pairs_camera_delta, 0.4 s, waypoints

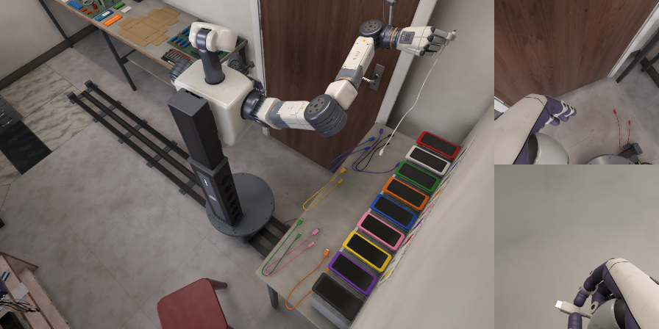R 583 -355 889, 99 16 1, -5 35 -94, 2, tips 17 34 107, 18 57 108, 6 44 65, -10 43 58, -21 41 52. L 50 -368 1714, 13 96 26, -72 27 -64, 96, tips 15 12 123, 21 -106 124, 4 -106 125, -13 -107 122, -28 -104 102. Base. Camera 2104, -10 -54 -84

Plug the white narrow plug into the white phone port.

R: position x=-1 y=-3 z=+3 rotation rx=-1.3 ry=-1.6 rz=-0.6 grip=-2 thumb thumb_x=+0 thumb_y=+3 thumb_z=-2 index index_x=+1 index_y=-5 index_z=-3 middle middle_x=+0 middle_y=+0 middle_z=+0 ring ring_x=+0 ring_y=+0 ring_z=+0 little little_x=+0 little_y=+0 little_z=+0 | L: position x=+0 y=+0 z=+0 | base forward=+0 left=+0 turn_left=+0.0
